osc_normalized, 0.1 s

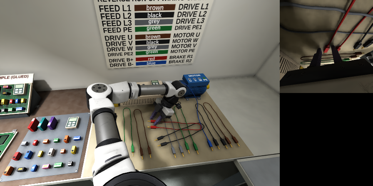R 643 -127 16, -17 48 -86, -94 -34 0, 32. Base. Head -6 43. Camera 252 -8 607, 72 -7 -69, -10 -100 0

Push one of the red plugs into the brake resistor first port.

[0.000, 0.000, 0.000, 0.000, 0.000, 0.000, 1.00, 0.000, 0.000, 0.000, 0.000, 0.000]
